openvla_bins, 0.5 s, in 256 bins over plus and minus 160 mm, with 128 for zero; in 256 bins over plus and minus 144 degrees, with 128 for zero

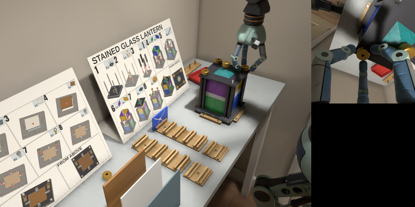R 310 -132 915, 3 81 58, -79 -33 51, 33, tips 0 -25 147, 21 12 147, -21 12 146. Base. Camera 1396, -3 -81 -58

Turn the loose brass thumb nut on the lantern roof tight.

128 128 128 126 83 96 58 128 128 128 128 128 128 128 128 128 128 128 128
